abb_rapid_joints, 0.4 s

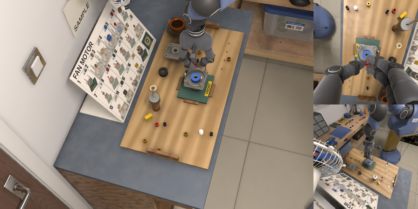R joints 1 124 -12 107 -69 29 145, 527 -734 180, 0 0 -100, 80 -60 0, 2, tips 0 -13 176, 15 10 178, -15 12 178. Torso joints 572. Base. Camera 863 11 1330, -11 -49 -87, -92 37 -10
MoveAbsJ [1.3,124.0,-12.4,106.6,-69.1,29.1,144.6], vmax, fine, tool0;
g_MoveTo 1.6;
Set_thumb [0.0,-13.1,176.3];
Set_index [15.2,10.1,178.0];
Set_middle [-15.2,12.0,178.2];
Set_torso [571.7];
Set_base [0.0,0.0,0.0];

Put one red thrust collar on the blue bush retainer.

MoveAbsJ [0.5,121.9,-13.0,107.4,-68.1,26.5,145.4], vmax, fine, tool0;
g_MoveTo 0.0;
Set_thumb [0.0,-9.9,175.1];
Set_index [15.2,9.0,176.7];
Set_middle [-15.2,9.2,176.6];
Set_base [0.1,0.0,0.0];
